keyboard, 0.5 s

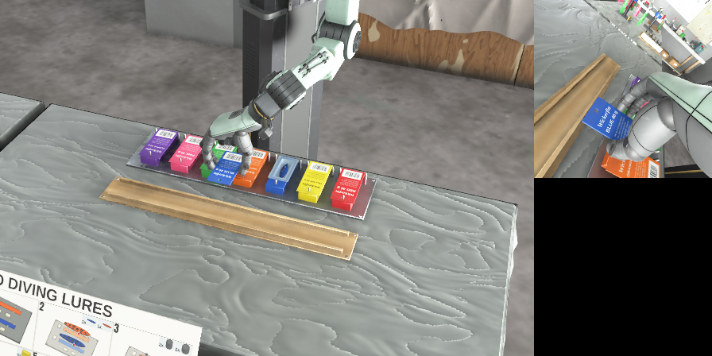R -72 1035 1357, -4 100 1, -95 -4 32, 55, tips 20 18 149, 31 93 150, 8 93 150, -14 49 76. Base. Camera 1113, 1 62 78, 100 -2 0

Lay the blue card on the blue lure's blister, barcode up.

> d113 f2 w33 x15
